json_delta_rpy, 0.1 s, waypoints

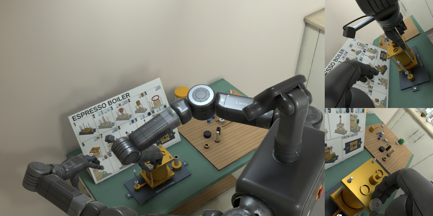R 477 0 154, 0 -4 -100, -13 -99 4, 19, tips 13 31 124, 24 65 125, 5 64 125, -10 43 56, -22 42 51. L 596 195 208, -4 -28 -96, 10 95 -28, 96, tips 15 12 123, 21 -106 124, 4 -106 125, -13 -107 122, -28 -104 102. Base. Camera -147 727 1281, 45 -60 -66, -83 -56 -6

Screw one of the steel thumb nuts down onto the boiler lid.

{"right": {"position": {"x": 0.6, "y": 0.0, "z": 0.1}, "rotation": {"roll": 0.2, "pitch": 0.5, "yaw": 33.6}, "grip": 0.24, "thumb": {"thumb_x": 0.0, "thumb_y": -1.9, "thumb_z": 0.0}, "index": {"index_x": 0.0, "index_y": 1.9, "index_z": 0.0}, "middle": {"middle_x": 0.0, "middle_y": 1.9, "middle_z": 0.0}, "ring": {"ring_x": -0.1, "ring_y": 0.3, "ring_z": -0.2}, "little": {"little_x": 0.7, "little_y": -0.8, "little_z": 0.8}}, "left": {"position": {"x": -0.1, "y": -0.1, "z": 0.0}, "rotation": {"roll": 0.0, "pitch": 0.0, "yaw": 0.5}}, "base": {"forward": 0.2, "left": -0.2, "turn_left": 0.0}}
